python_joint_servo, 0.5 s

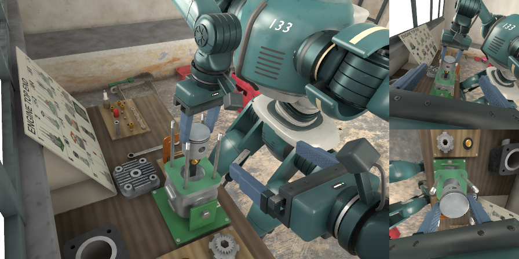R joints 122 -7 -103 96 -63 75 -7, 325 108 981, 8 -5 -100, 97 22 7, 56. L joints 105 101 -101 111 -17 82 -82, 311 305 1073, 0 -96 -26, -100 0 0, 110. Torso joints 339. Base. Camera 563 511 1366, -39 -67 -63, -89 45 6
right.servo_j([2.128, -0.126, -1.802, 1.672, -1.101, 1.309, -0.122])
right.gripper.move(0.056)
left.servo_j([1.841, 1.761, -1.754, 1.930, -0.303, 1.428, -1.437])
left.gripper.move(0.110)
torso.move(0.339)
base.move(0.000, 0.000, 0.000)

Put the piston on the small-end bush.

right.servo_j([2.086, -0.138, -1.852, 1.693, -1.146, 1.255, -0.085])
right.gripper.move(0.050)
left.servo_j([1.840, 1.753, -1.756, 1.924, -0.302, 1.427, -1.438])
